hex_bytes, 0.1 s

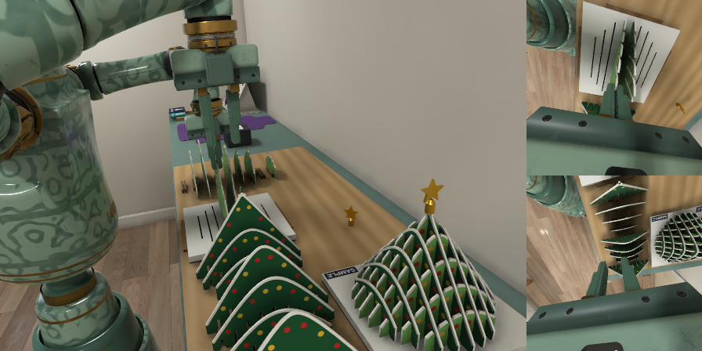R -68 134 490, -1 100 1, 96 1 28, 24. L -135 284 796, 2 100 -2, 97 -1 26, 2. Base. Camera 472, -3 38 93, 100 8 0

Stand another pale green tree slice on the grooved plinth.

800800800800800800C8A800802820800800800FF3800800800
